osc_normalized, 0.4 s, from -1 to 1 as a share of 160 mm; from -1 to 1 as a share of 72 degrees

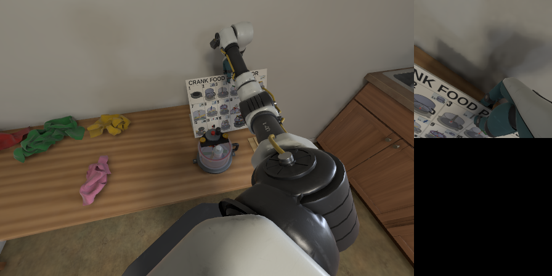R 492 -614 245, -21 13 -97, 82 -52 -24, 1, tips 15 36 125, 25 52 126, 7 53 124, -10 43 56, -22 42 51. Base. Head -43 53. Camera 46 -57 690, 44 -41 -80, -68 -73 0

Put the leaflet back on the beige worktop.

[0.001, -0.001, 0.013, 0.000, 0.000, 0.000, -0.06, -0.005, -0.154, -0.007, -0.002, 0.177, -0.022, -0.001, 0.137, 0.006, 0.001, -0.016, 0.038, 0.004, -0.016, 0.022, 0.000, 0.000, 0.000, 0.000, 0.000]
